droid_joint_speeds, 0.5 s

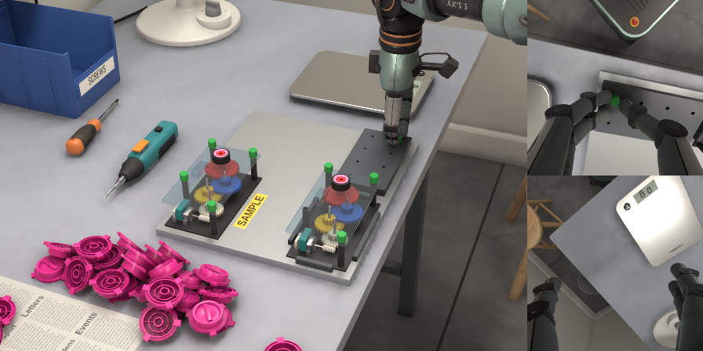R joints 57 -20 19 -11 -78 -70, 622 -18 216, 0 0 -100, 0 100 0, 126, tips 0 -75 146, 12 74 147, -12 74 147. L joints -7 -6 85 -6 -78 -48, 370 199 41, 1 -1 -100, -67 74 -1, 8, tips 0 13 146, 12 -12 147, -12 -12 147. Torso joints 889. Base. Camera -415 923 735, 69 -43 -59, -55 -83 -4

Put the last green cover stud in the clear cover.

[0.00, 0.00, 0.00, 0.00, 0.00, 0.00, 0.00, 0.000, 0.000, 0.000, 0.000, 0.000, 0.000, 0.000, 0.000, 0.000, 0.00, 0.00, 0.00, 0.00, 0.00, 0.00, 1.00, 0.000, -0.006, -0.003, 0.000, 0.004, -0.003, 0.000, 0.006, -0.002, 0.000, 0.000, 0.000, 0.000]
